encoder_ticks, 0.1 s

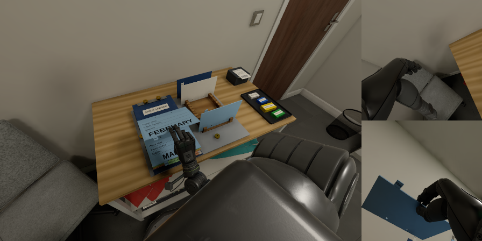R joints -28 13 -15 109 33 59 -37, 341 -233 192, 97 -25 3, -3 1 100, 0, tips 14 40 124, 23 53 125, 5 53 125, -10 43 56, -22 42 51. L joints 86 34 -50 97 58 -106 47, 524 174 441, 0 0 -100, -100 0 0, 96, tips 15 12 123, 21 -106 124, 4 -106 125, -13 -107 122, -28 -104 102. Torso joints 375. Base. Head -38 50. Camera 52 -47 662, 50 -40 -77, -62 -79 0
1725,2193,1881,3283,2423,2723,1621,0,14,40,124,23,53,125,5,53,125,-10,43,56,-22,42,51,3031,2430,1478,3152,2704,844,2582,96,15,12,123,21,-106,124,4,-106,125,-13,-107,122,-28,-104,102,375,0,0,2048,1615,2617

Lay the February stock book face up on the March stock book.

1709,2196,1845,3204,2396,2824,1646,1,16,58,117,21,45,122,5,44,120,-11,43,55,-21,41,52,3031,2430,1478,3151,2704,843,2582,96,15,12,123,21,-106,124,4,-106,125,-13,-107,122,-28,-104,102,374,0,0,2048,1615,2617
